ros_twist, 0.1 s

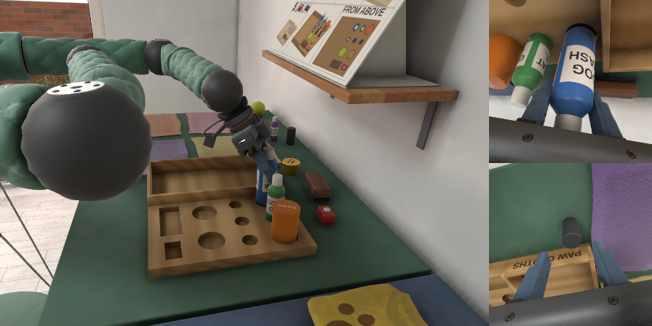R 495 -60 106, 20 0 -98, 1 100 0, 54. L 834 -254 112, 52 -24 -82, 43 90 1, 43. Base. Camera 587 -893 460, 24 86 -44, 97 -25 4

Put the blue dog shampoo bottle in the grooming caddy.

right_twist: {linear: {x: 0.000, y: 0.000, z: 0.000}, angular: {x: 0.00, y: 0.00, z: 0.00}}
right_gripper: {position: 0.054}
left_twist: {linear: {x: 0.003, y: 0.004, z: -0.019}, angular: {x: 0.00, y: 0.00, z: 0.00}}
left_gripper: {position: 0.035}
cmd_vel: {linear: {x: 0.000, y: 0.000}, angular: {z: 0.00}}
